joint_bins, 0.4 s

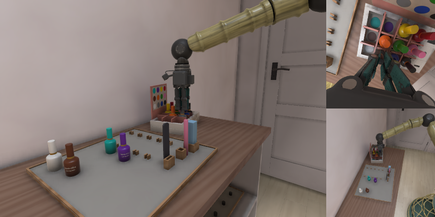R joints 152 57 13 95 -61 -70 12, 695 -594 107, 0 0 -100, 0 -100 0, 12. Torso joints 478. Camera 433 110 256, 44 -87 -21, -90 -44 -3

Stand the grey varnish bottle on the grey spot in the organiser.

128 128 128 128 128 128 128 60 128
